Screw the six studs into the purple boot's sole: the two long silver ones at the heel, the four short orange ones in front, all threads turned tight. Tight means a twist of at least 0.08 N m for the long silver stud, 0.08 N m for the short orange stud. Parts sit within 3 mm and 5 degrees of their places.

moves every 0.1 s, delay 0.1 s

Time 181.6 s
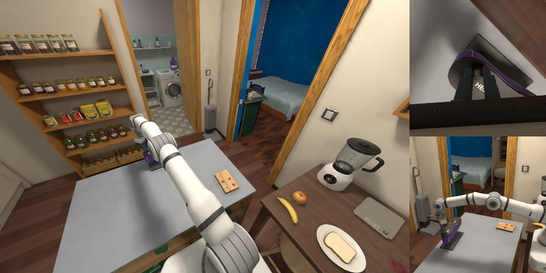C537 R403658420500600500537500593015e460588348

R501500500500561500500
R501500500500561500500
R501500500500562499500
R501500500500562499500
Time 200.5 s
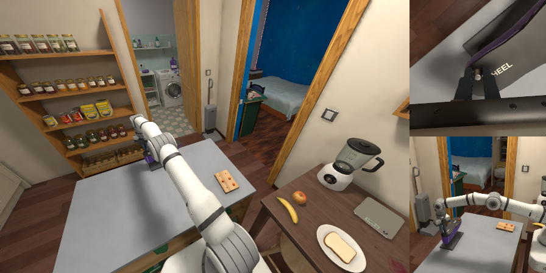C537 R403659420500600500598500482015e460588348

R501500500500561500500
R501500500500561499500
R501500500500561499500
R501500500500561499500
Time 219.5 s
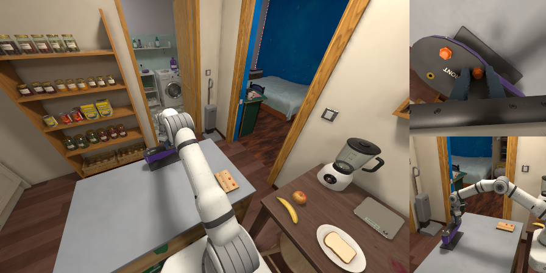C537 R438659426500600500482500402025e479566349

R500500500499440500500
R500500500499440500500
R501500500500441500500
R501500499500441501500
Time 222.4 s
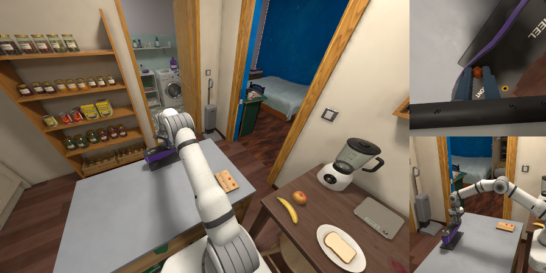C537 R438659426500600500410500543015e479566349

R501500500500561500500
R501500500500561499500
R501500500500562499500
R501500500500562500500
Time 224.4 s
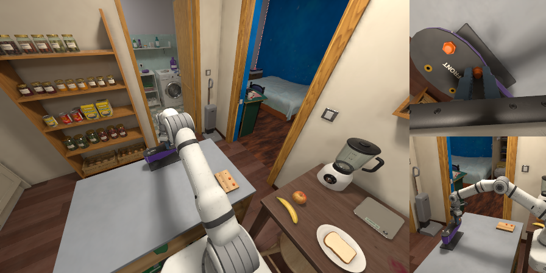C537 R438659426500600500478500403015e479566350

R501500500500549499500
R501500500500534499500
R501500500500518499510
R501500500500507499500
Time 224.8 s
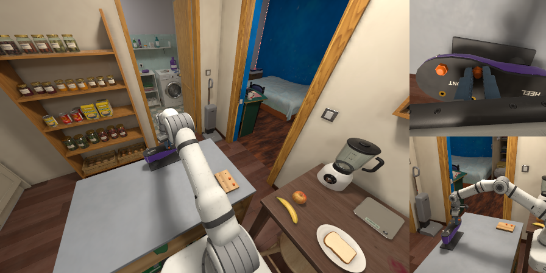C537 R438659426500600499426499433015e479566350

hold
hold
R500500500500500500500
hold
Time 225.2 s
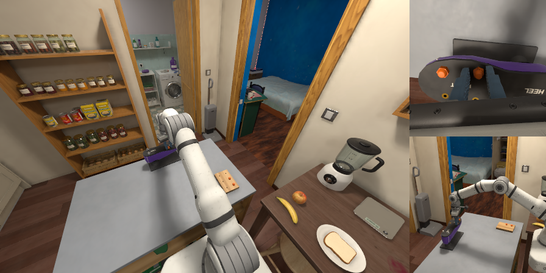C537 R439659426500600499424500435025e479566350

R500500500500496500500
R500499500500476500500
R500499499500454500500
R500499499500443501500
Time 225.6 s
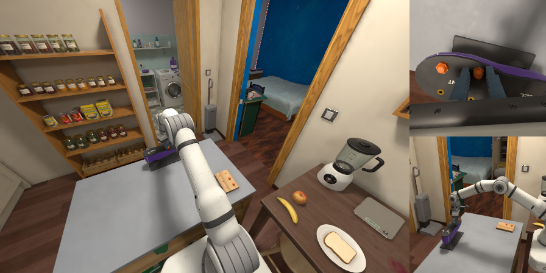C537 R438659426500600499440500420025e479566350

R500500500500440501500
R500500500500440500500
R500500500500440500500
R500499500500441500500
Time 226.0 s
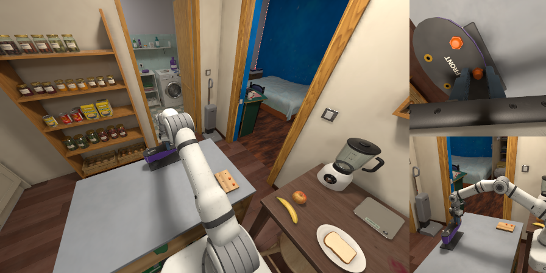C537 R438659426501600500523500403025e479566349

R500499500500441500500
R500500500500440500500
R500500499499440500500
R500500499499441500500
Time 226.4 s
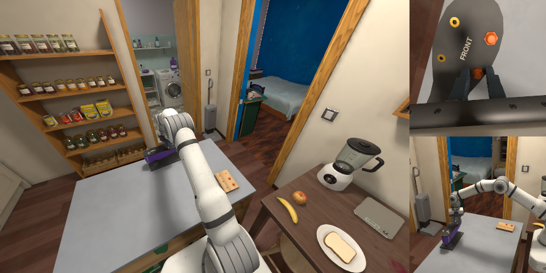C537 R438659426500600501589500455025e479566349

R500500500500441501500
R500500500500440501500
R501499500500440500500
R500500500500441500500
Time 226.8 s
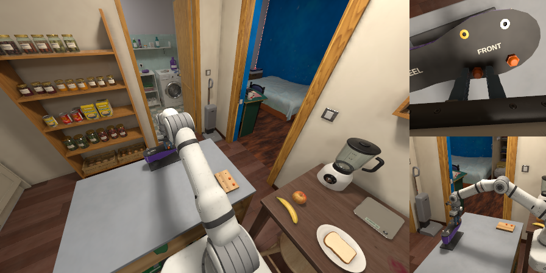C537 R438659426500600500592500540025e479566349

R500500500500441500500
R500500500500440500500
R500499500500440500500
R500500499500441500500
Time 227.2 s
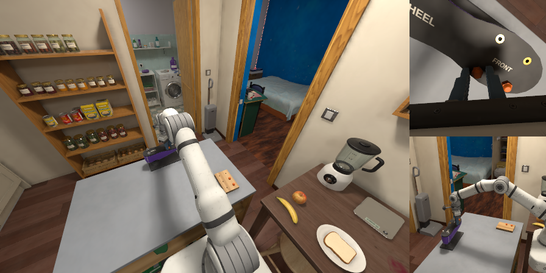C537 R438659426500600500528500596025e479566349

R500500499500441500500
R500500500500440500500
R500499500500440500500
R500500500500441500500
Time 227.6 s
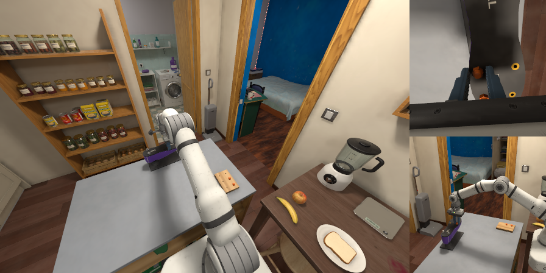C537 R438659426500600500445500583025e479566349

R500499500500445500475
R501500500500465500500
R500500500500486500500
hold
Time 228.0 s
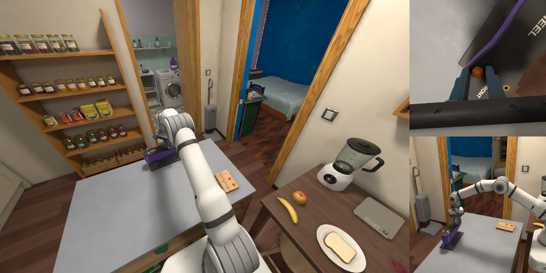C537 R438659426500600500406500535020e479566349

R500499499
hold
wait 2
R500499499500525500500
R500499499500550500500
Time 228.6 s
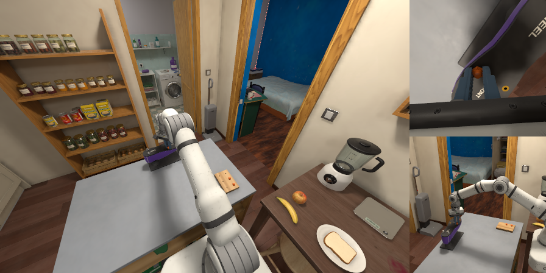C537 R438659426500600500406500534015e479566349

R500499499500561500500
R500499499500561500500
R500499499500561500500
R500499500500561500500
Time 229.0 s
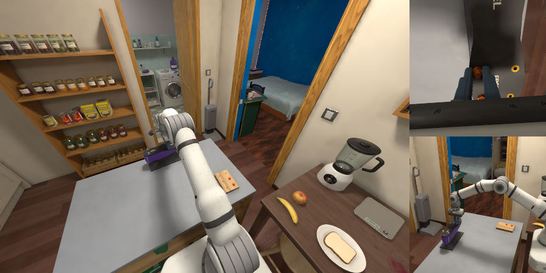C537 R438659426500600500458500591015e479566349

R500499500500562500500
R500499500500562500500
R500499500500561500500
R500499500500561500500
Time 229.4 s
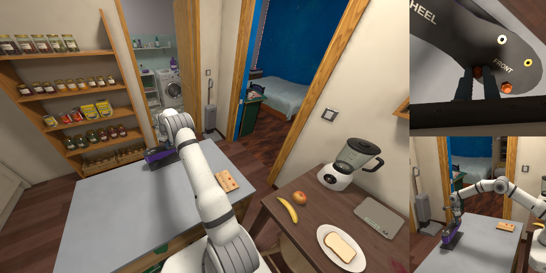C537 R438659426500600500546500589015e479566349

R500499501500561500500
R500499501500561500500
R501499501501562499500
R501499501500562499500
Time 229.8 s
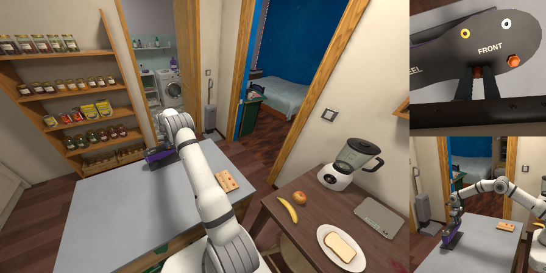C537 R438659426500600500598500520015e479566350

R501499501500561500500
R501499501501561500500
R501499501501561499500
R501499501500561499500
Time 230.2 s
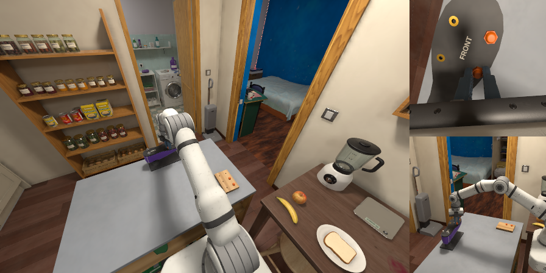C537 R438659426500600500577500436015e479566349

R501499500500562499500
R502499500500562499500
R502499500500561499500
R502499500500559499500
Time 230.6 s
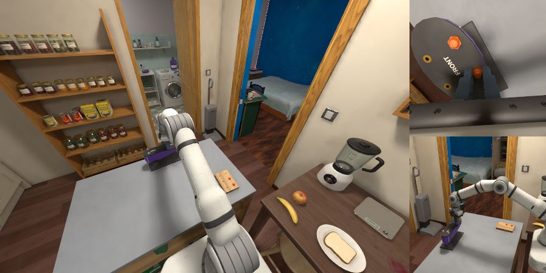C537 R438659426500600500497500400015e479566349

R502499500500548499500
R502499500500535499500
R501499499500523499500
R501499499500515499510
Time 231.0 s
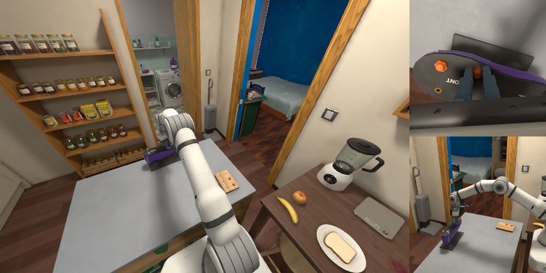C537 R438659426500600499433499426015e479566350

hold
R501499500500502500500
R500500500
R500500500500496500500
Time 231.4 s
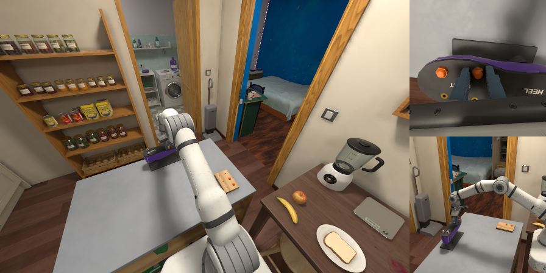C537 R438659426500600499424500435025e479566350

R500500499500476500500
R500500500500454500500
R500500500500442500500
R500500500500440500500
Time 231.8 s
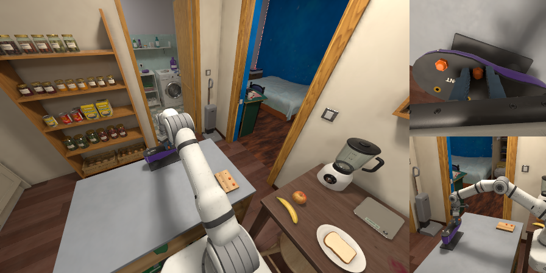C537 R438659426500600500449500414025e479566350

R500499499500440501500
R501499500500441501500
R501499500500441500500
R500500500500441500500
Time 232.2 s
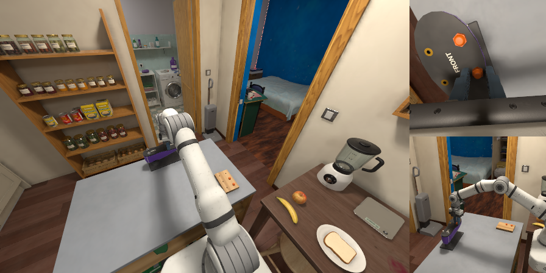C537 R438659426500600500534500406025e479566349

R499500500500440500500
R500500500500440500500
R501500499500440500500
R500500499499441500500
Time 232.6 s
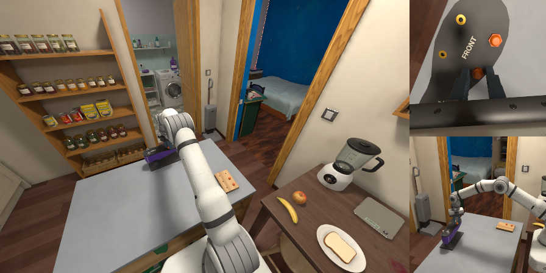C537 R438659426500600501594500466025e479566349

R500500500499441500500
R500500500500441500500
R500499500500440501500
R500499500500440501500
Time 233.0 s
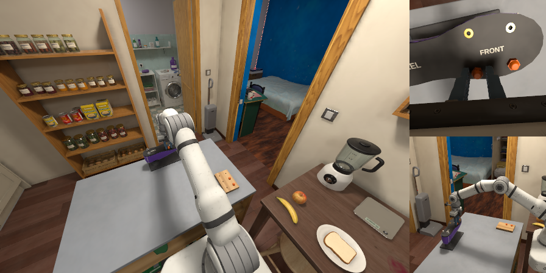C537 R438659426500600500587500549025e479566349

R501500500500441500500
R500500500500441500500
R500500499500440500500
R500500499500440500500
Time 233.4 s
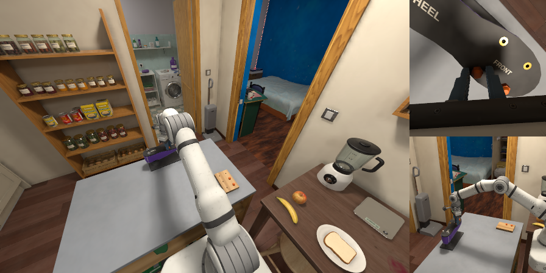C537 R438659426499600500518500598025e479566349

R500499500500441500500
R500499500500441500500
R500500500500440500500
R500500500500444501475
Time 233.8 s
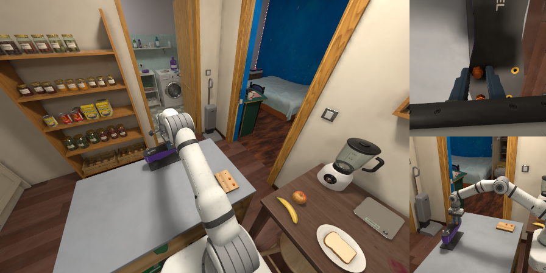C537 R438659426500600500436500577025e479566349

R500500500500465501500
R501499500500487500500
hold
hold
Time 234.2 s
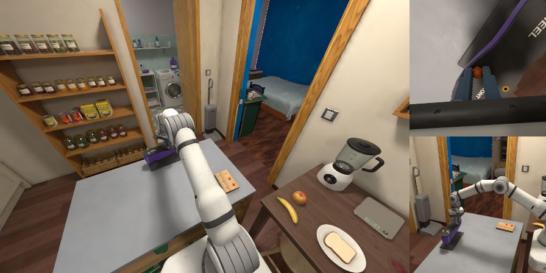C537 R438659426500600500406500534015e479566350

hold
R501499500500525500500
R501499500500550500500
R500499500500560499500
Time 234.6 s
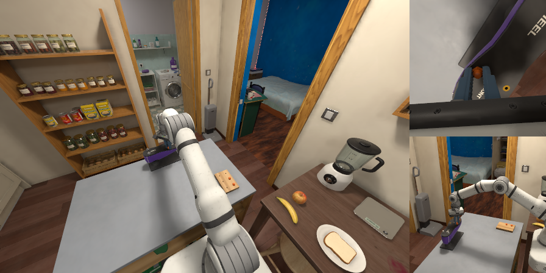C537 R438659426500600500411500546015e479566350

R500499500500561499500
R500499500500561499500
R500499500500561500500
R500499500500561500500
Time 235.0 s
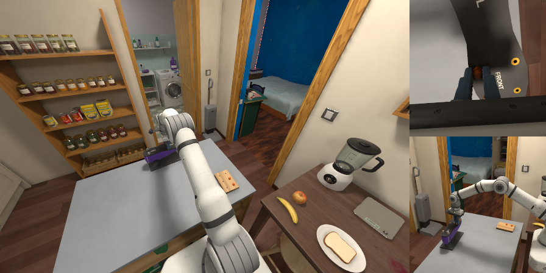C537 R438659426500600500479500598015e479566350

R500499500500562499500
R500499500500562499500
R500499500501561500500
R500499500501561500500
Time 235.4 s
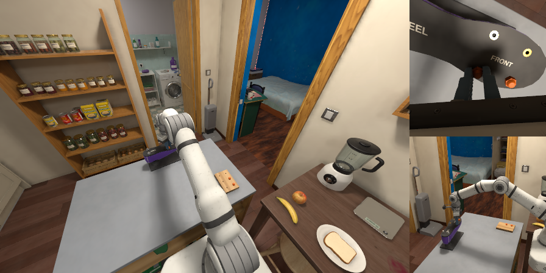C537 R438659426500600500564500577015e479566350

R501499500500561499500
R501499500500561499500
R501499500500562500500
R501499500500562500500
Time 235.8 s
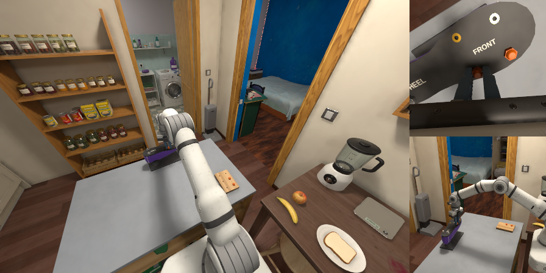C537 R438659426500600500600500498015e479566349

R501499500500561499500
R501499500500561499500
R501499500500561499500
R501499500500562499500
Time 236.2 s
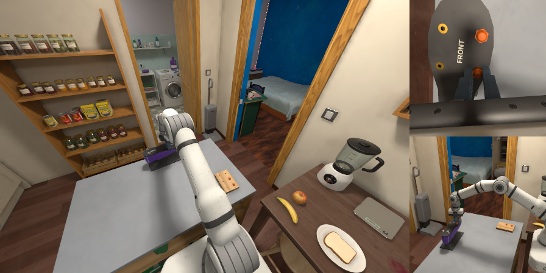C537 R438659426500600500561500421015e479566349

R501499500500562499500
R501499500500561499500
R501499500501559499500
R501499500500549499500
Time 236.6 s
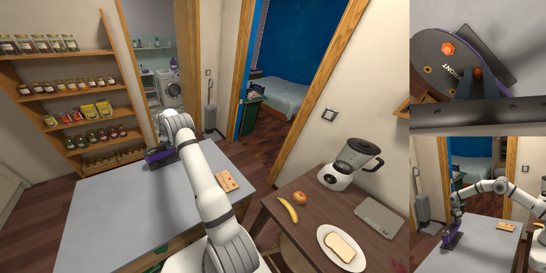C537 R438659426500600500476500403015e479566350

R501499500500536499500
R501499500500523500500
R501499500500514500510
R501499500500507500500
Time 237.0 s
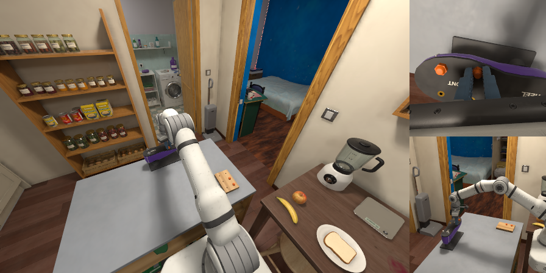C537 R438659426500600499428499431015e479567350

hold
hold
R500500499500496499500
R500500499500477500500
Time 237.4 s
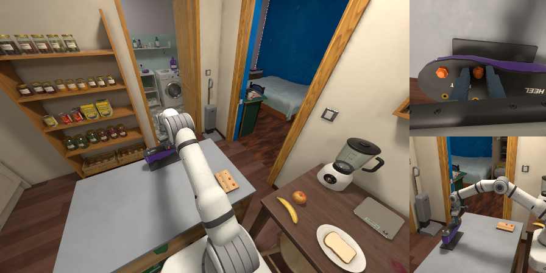C537 R438659426500600499423499436025e479566350

R500500500500456500500
R500500500500445500500
R500500500500443500500
R500500499500443501500
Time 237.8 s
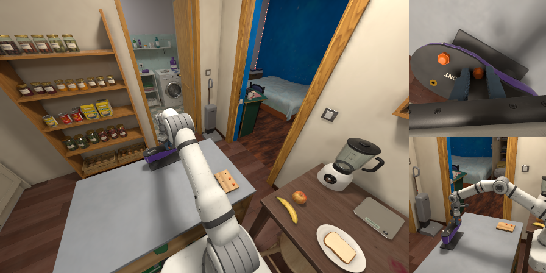C537 R438659426501600500467500406025e479567350

R500499500500443501500
R500499500500443500500
R500500500500442500500
R500500499499442500500
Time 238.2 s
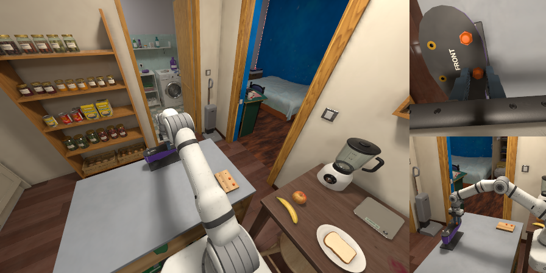C537 R438659426500600501548500412025e479566349

R501500500499443500500
R500500500500443500500
R500500500500443501500
R500499499500443501500
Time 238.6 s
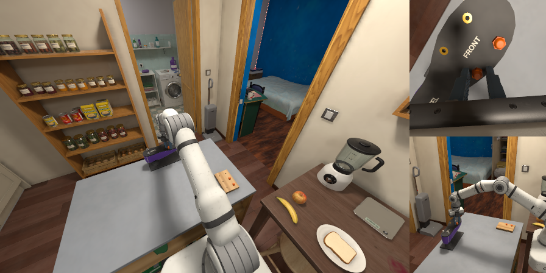C537 R438659426500600500597500477025e479566349

R500499500500443500500
R500500500500443500500
R500500500500443500500
R500500500500443500500
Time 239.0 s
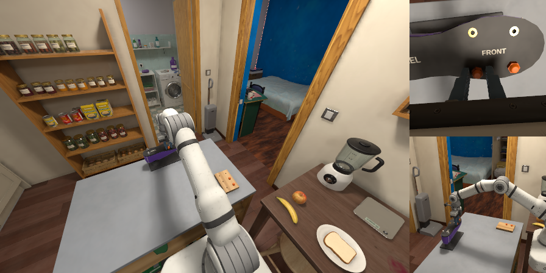C537 R438659426500600500582500557025e479566349

R500499500500443500500
R500500499500443500500
R500500499500447500475
R500500500500466500500
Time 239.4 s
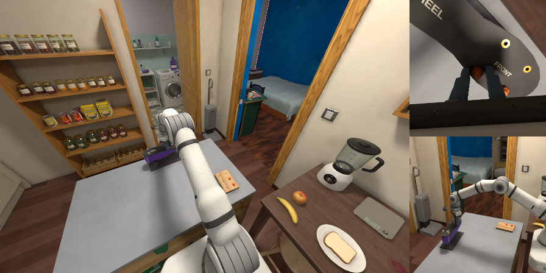C537 R438659426500600500513500599025e479566349

R500499500500487500500
hold
hold
hold
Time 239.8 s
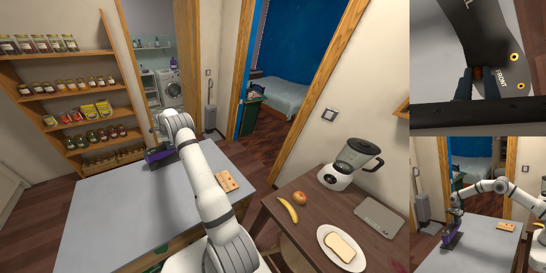C537 R438659426500600500482500598015e479566349

hold
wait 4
R501498500
hold
hold
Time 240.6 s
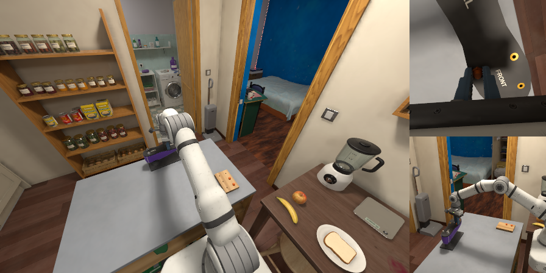C537 R438659426500600500483500598015e479566349

R501498500500523500500
R501498500500545500500
R501498500500555500500
R501498500500556500500
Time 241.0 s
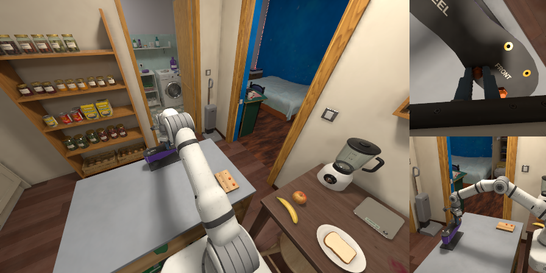C537 R438659426500600500524500597015e479566349

R501498500500556500500
R501498500500556500500
R501498500500556499500
R501498500500556499500
